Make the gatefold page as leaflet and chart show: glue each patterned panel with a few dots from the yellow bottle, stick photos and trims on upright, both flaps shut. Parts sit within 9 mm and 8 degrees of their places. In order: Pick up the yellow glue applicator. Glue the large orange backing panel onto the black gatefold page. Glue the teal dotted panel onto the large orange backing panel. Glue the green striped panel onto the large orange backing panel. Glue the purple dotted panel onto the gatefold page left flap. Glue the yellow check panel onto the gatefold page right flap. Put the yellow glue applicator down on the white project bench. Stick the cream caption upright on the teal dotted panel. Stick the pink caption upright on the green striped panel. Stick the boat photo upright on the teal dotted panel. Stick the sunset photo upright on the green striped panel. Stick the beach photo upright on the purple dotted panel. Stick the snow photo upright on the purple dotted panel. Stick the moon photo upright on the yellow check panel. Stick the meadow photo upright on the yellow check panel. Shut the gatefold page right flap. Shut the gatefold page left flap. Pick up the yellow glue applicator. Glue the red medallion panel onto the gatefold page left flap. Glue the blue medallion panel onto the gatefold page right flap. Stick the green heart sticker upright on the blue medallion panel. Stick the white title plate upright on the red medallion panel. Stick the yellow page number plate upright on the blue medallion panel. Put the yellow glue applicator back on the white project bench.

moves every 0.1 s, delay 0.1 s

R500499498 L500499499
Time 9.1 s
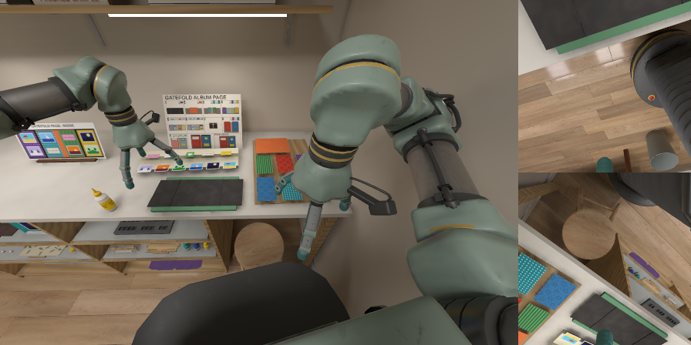C545 R526575296500600500403500478142t500418647i571541647m429541647e581541330 L418589347500600500597500522142t500582647i571459647m429459647e386532284 E487544

E511496
E535486
L501499498 E566474
E586465
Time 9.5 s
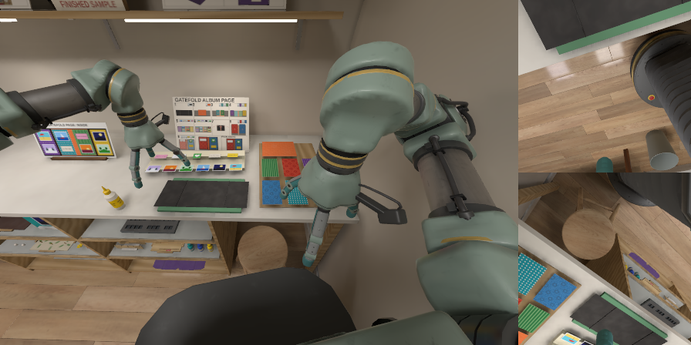C542 R533576292500600500401500489142t500418647i571541647m429541647e592542320 L431590355500600500599500512142t500582647i571459647m429459647e393533296 E494542

E586465
E562475
hold
R500499499
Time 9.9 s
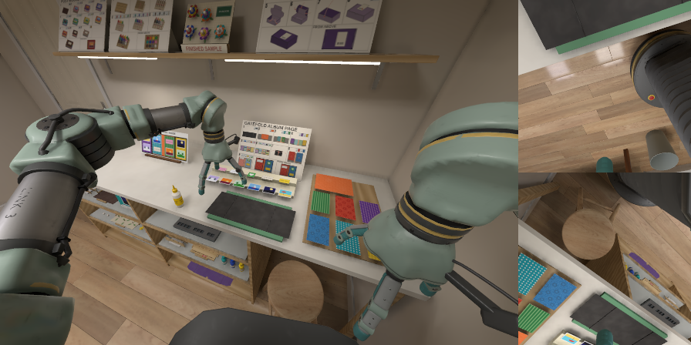C535 R551579279500600500402500518142t500418647i571541647m429541647e615545288 L472593369500600500598500482142t500582647i571459647m429459647e418536323 E511535

hold
hold
hold
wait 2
B500505501
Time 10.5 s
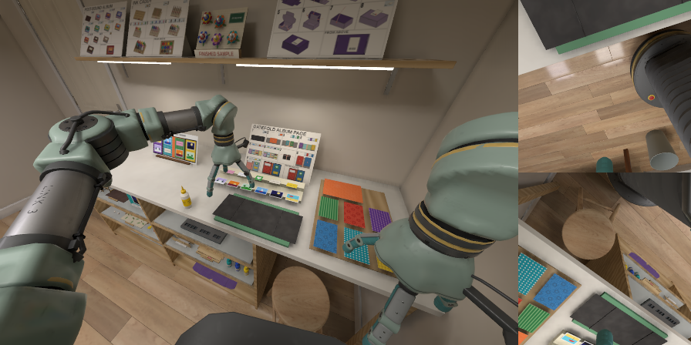C535 R552579278500600500402500520142t500418647i571541647m429541647e616545286 L474593369500600500598500480142t500582647i571459647m429459647e419536324 E511534

R500499498 B500516502
B500529503
B500541505
B500550507
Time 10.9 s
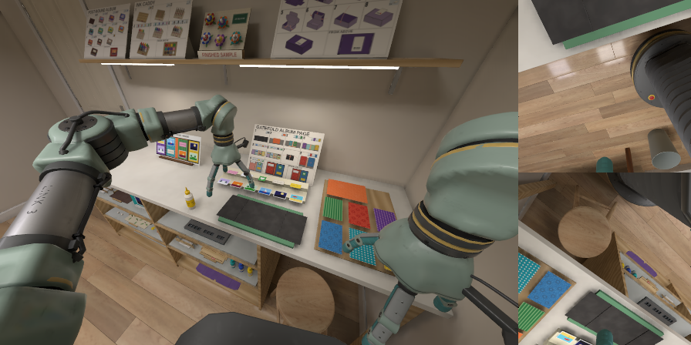C535 R550580279499600500402500520142t500418647i571541647m429541647e615545286 L473593369499600500598500480142t500582647i571459647m429459647e419536324 E511534

B500557508
B500560507
B500559507
B499554507
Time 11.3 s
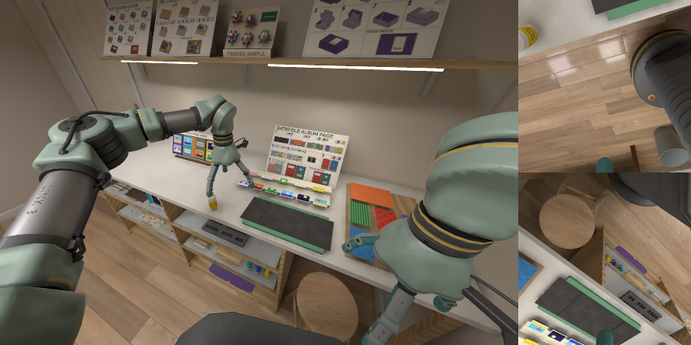C535 R552579278500600500402500520142t500418647i571541647m429541647e617545285 L474593369500600500598500480142t500582647i571459647m429459647e420536324 E511534

B499547506
B500538505
B500527503
B500513502
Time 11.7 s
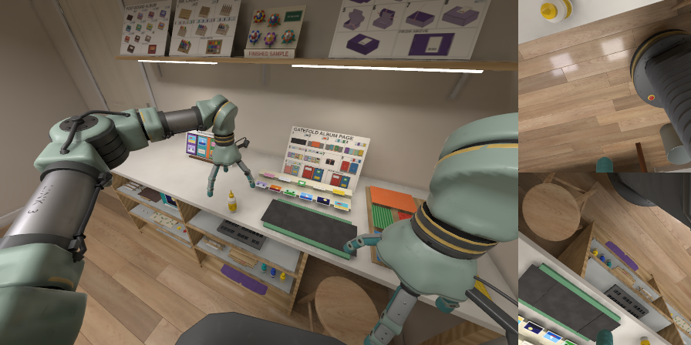C535 R553579278501600500402501520142t500418647i571541647m429541647e619545285 L475593369501600500598499480142t500582647i571459647m429459647e423536324 E512534

B503504501
B509503501
B516507501
B523511501
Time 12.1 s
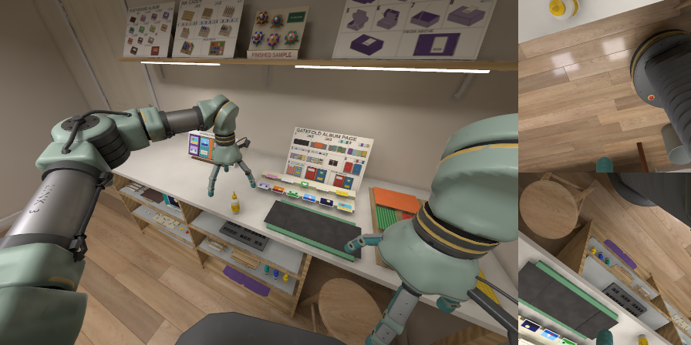C534 R552580279499600500402499520142t500418647i571541647m429541647e615545287 L474592370499600500598501480142t500582647i571459647m429459647e418536326 E511534

B531515502
B538518503
B543520504
L501498499 B546521504
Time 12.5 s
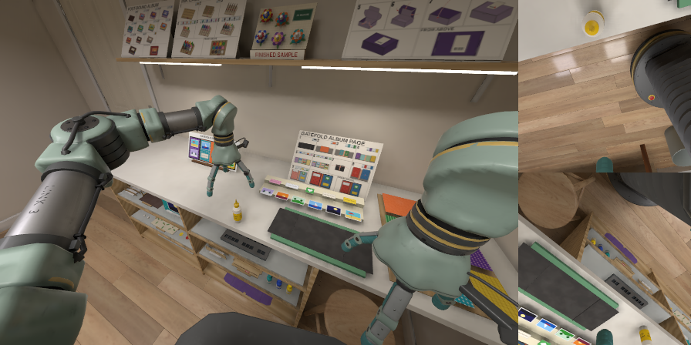C535 R552579279500600500402500520142t500418647i571541647m429541647e617545283 L474594369500600500598500480142t500582647i571459647m429459647e421536322 E511534

B549523504
B551524504
B552524504
B552523504
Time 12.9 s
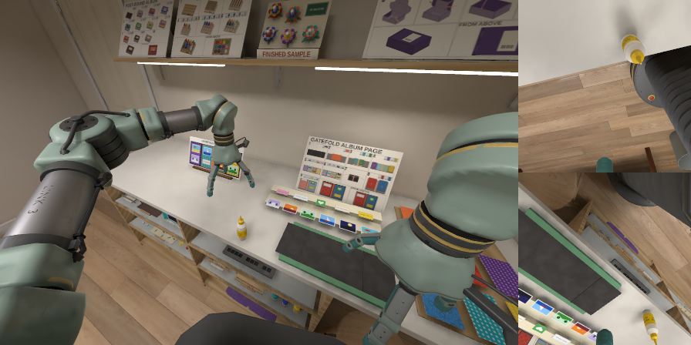C535 R552580278500600500402500520142t500418647i571541647m429541647e616545286 L474593369500600500598500480142t500582647i571459647m429459647e419536325 E511534

B550523504
B547522504
B543520503
B537517503
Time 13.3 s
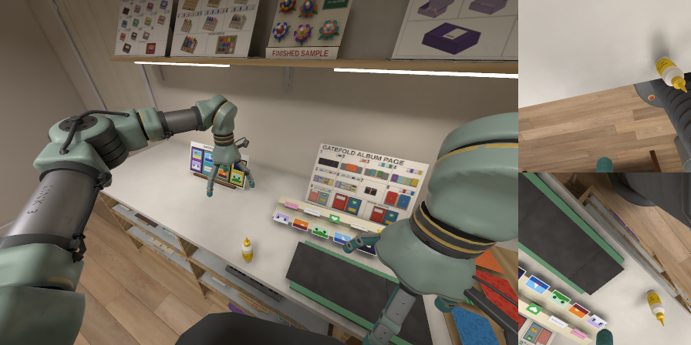C535 R552579278500600500402500520142t500418647i571541647m429541647e616545285 L474593368500600500598500480142t500582647i571459647m429459647e419536323 E511534

B531514502
B524511502
B517508501
B509505501
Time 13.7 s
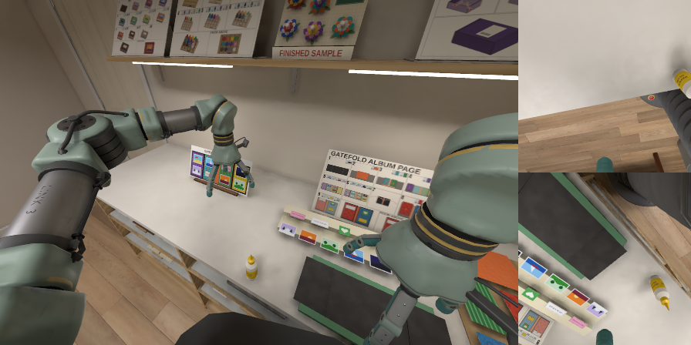C535 R552579277500600500402500520142t500418647i571541647m429541647e616545284 L474593368500600500598500480142t500582647i571459647m429459647e419536322 E511534

hold
hold
hold
hold
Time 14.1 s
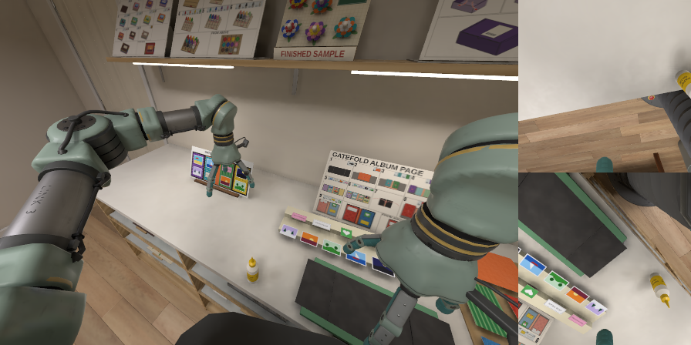C535 R552579278500600500402500520142t500418647i571541647m429541647e616545287 L474593369500600500598500480142t500582647i571459647m429459647e419536325 E511534

hold
hold
hold
hold
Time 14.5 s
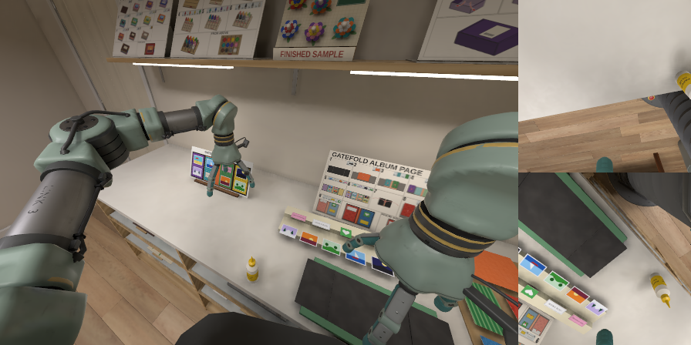C535 R552580278500600500402500520142t500418647i571541647m429541647e616545286 L474593369500600500598500480142t500582647i571459647m429459647e419536324 E511534

hold
hold
hold
L500490493501503497500t500496500i496502500m504502500
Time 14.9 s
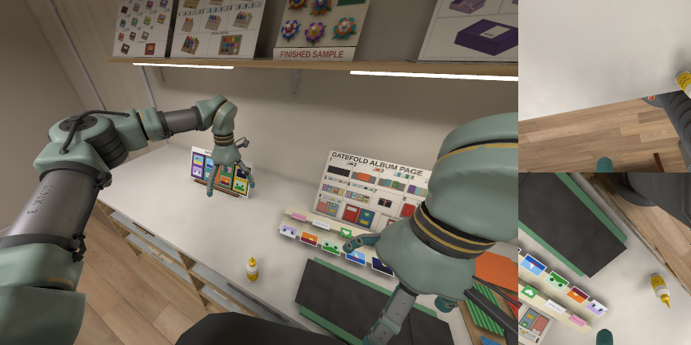C535 R552579278500600500402500520142t500418647i571541647m429541647e616545286 L474593369500600500598500480142t500582647i571459647m429459647e419536324 E511534

L500483485503506493500t500488500i489506500m511506500
L500485475506512485500t500488500i490506500m510506500
L499494468509517480500t500490500i491506500m509506500
L498504464511520476500t500494500i491506500m509506500
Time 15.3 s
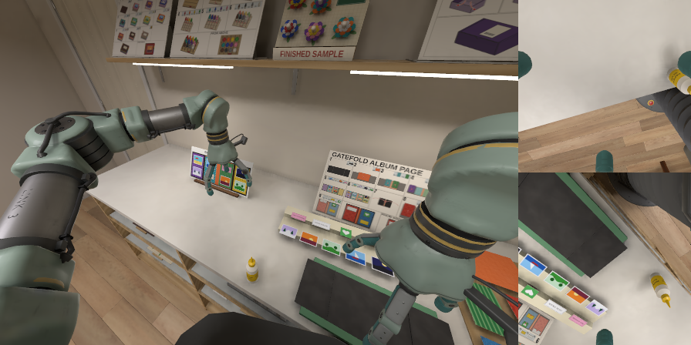C535 R552580278500600500402500520142t500418647i571541647m429541647e616545286 L475589362515599505594487467122t500569647i560465647m440465647e407538319 E511534

L499508463513520476500t500495500i490505500m510506500
L500512463515519476500t500495500i490505500m510505500
L501514463516519477500t500494500i490505500m510505500
L501516462518518477500t500493500i490506500m510505500
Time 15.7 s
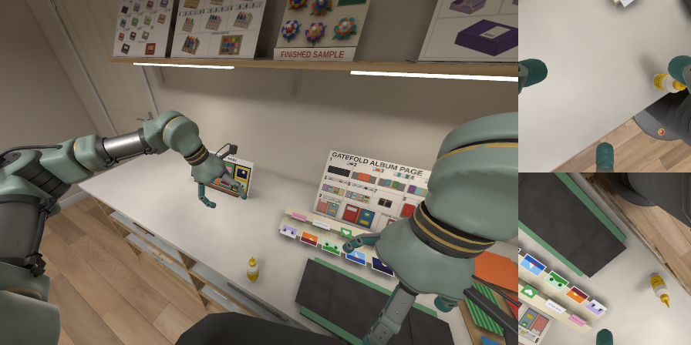C535 R552579278500600500402500520142t500418647i571541647m429541647e616545286 L476594348550585516573469439098t500561647i547473647m453473647e387552308 E511534

L501517462519517478500t500492500i491505500m509505500
L501519461521516478500t500491500i496502500m504502500
L501521462522515479500t500491500i497502500m503502500
L502523462524514479500t500491500
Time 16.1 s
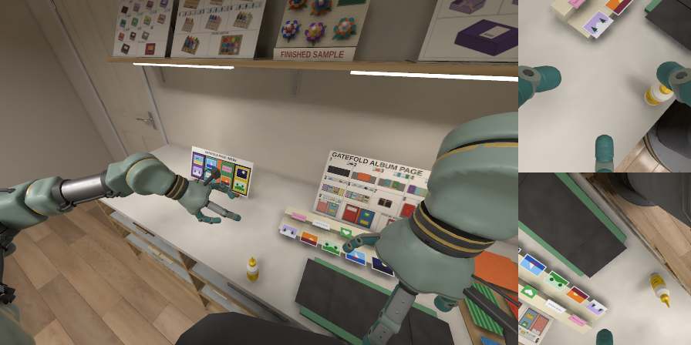C535 R552579279500600500402500520142t500418647i571541647m429541647e616545286 L477601334574563524550472418081t500551647i541476647m459476647e372563290 E511534

L503525463524512480500t500500499i494504499m506504499
L503525466522510482500t500492499i485509497m515509497
L503524470520508484500t500497500i497502500m503502500
L502523477517505487500t500497500i504497500m495497500e496507492
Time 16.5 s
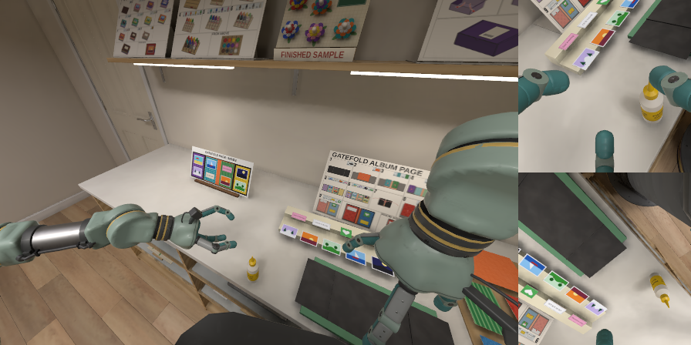C535 R552579279500600500402500520142t500418647i571541647m429541647e617545286 L478609324587541527536485408062t500545646i531482645m469482645e366568277 E511534

L502522482514503490500t500501500m491495501e501503501
L502520486510502493500e504504507
L503520487508502494500
L503521488507502495500
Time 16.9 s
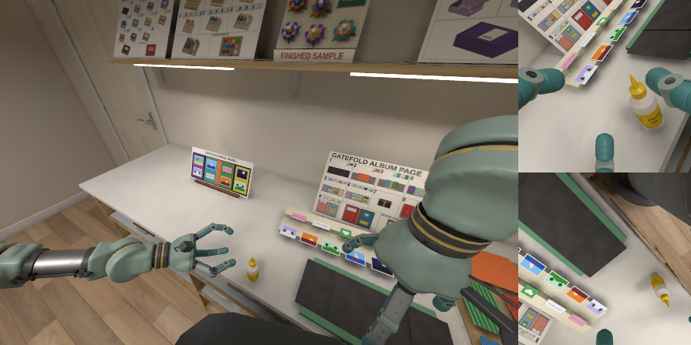C535 R552580279500600500402500520142t500418647i571541647m429541647e616545286 L478618318592526530532496405075t500546646i539477646m460477646e366569277 E511534

L502525488506502495500
L502535489504501497500
L501541491
L501538494501500500500
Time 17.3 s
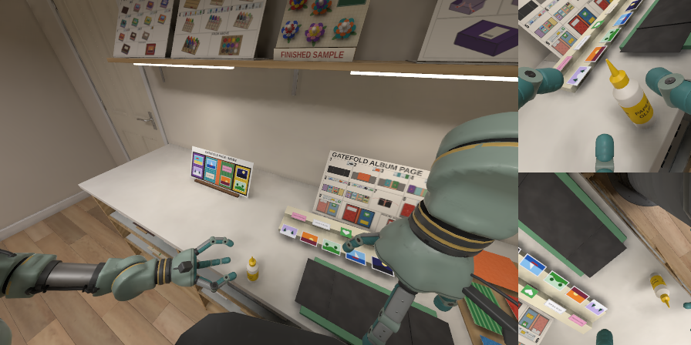C535 R552579279500600500402500520142t500418647i571541647m429541647e617545286 L479629315593521530530499405076t500546646i539477646m460477646e369576280 E511534

L501526497
L501513498
hold
hold
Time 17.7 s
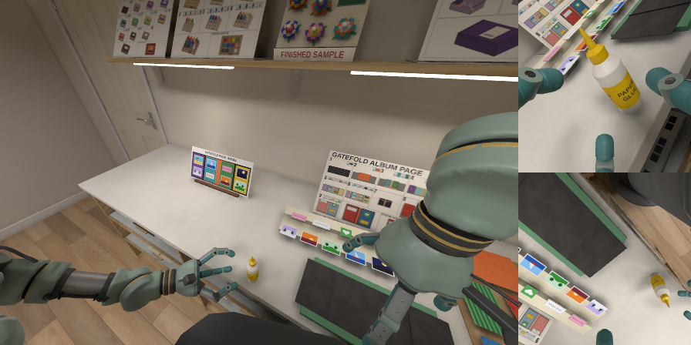C535 R552579279500600500402500520142t500418647i571541647m429541647e616545286 L479636314593521530530500405076t500546646i539477646m460477646e370580281 E511534

hold
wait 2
L501497499
hold
L501497499
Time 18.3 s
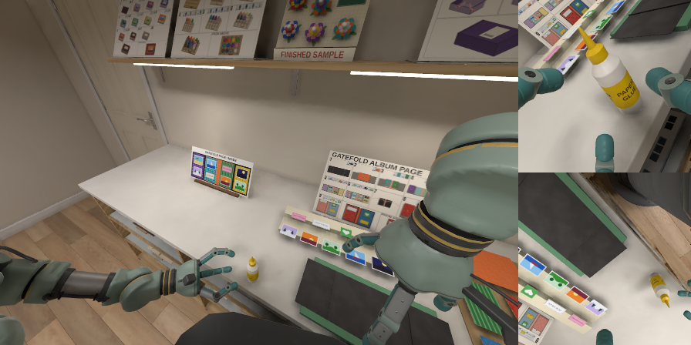C535 R552580279500600500402500520142t500418647i571541647m429541647e616545286 L479635314593521530530500405076t500546646i539477646m460477646e370580281 E511534

hold
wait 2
L512506504
L522513509
L528515510
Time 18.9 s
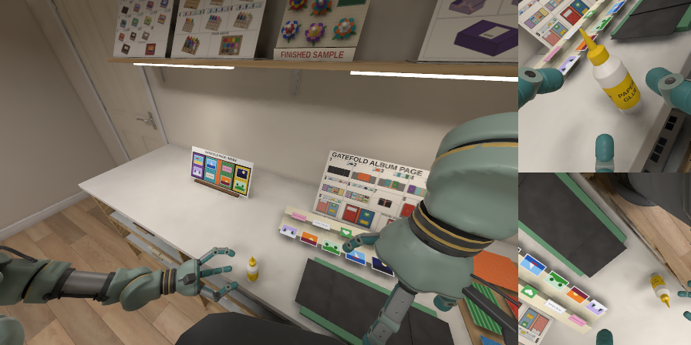C535 R552579279500600500402500520142t500418647i571541647m429541647e617545286 L481637316593521530530500405076t500546646i539477646m460477646e373583284 E511534

L525513509
L522510507e517517515
L520509505
L520508504
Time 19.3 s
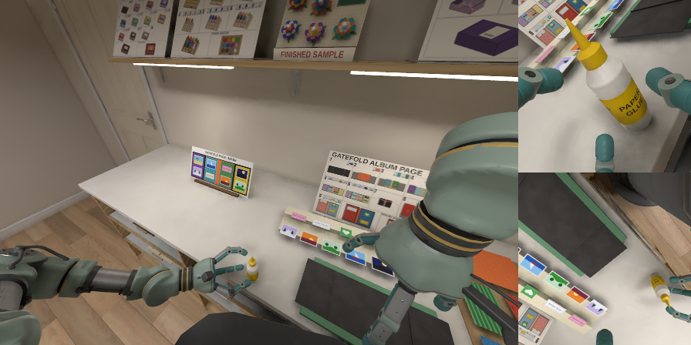C535 R552579279500600500402500520142t500418647i571541647m429541647e616545286 L490642319593521530530500405076t500546646i539477646m460477646e379590289 E511534

L519508504
L513505503
Lt500497500i498502500m501501500
L501502499t500496500i495503500m503503500
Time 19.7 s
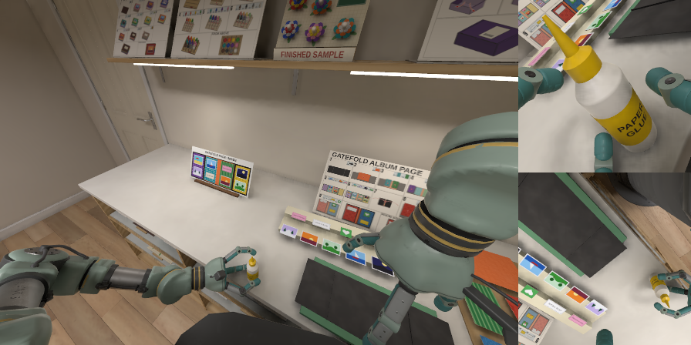C535 R552579279500600500402500520142t500418647i571541647m429541647e616545286 L495644321593521530530500405073t500546646i539477646m463477646e382594291 E511534

L501503498t500490499i488507498m510507498
L501503498t500482496i479513494m519513494
L501503498t500481495i478513493m521514493
L501502498t500485496i484509495
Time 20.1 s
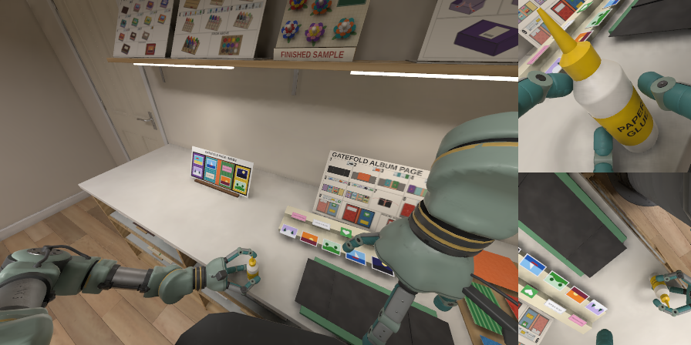C535 R552579279500600500402500520142t500418647i571541647m429541647e616545286 L495645321593521530530500405044t500533645i524486643m476485643e383595291 E511534

L501502498t500503502i507496504m493499503
Lt500500501i507499504m493501503
L500501497t500498500i505501502m494503502
Lt500498500i500501500m497502501
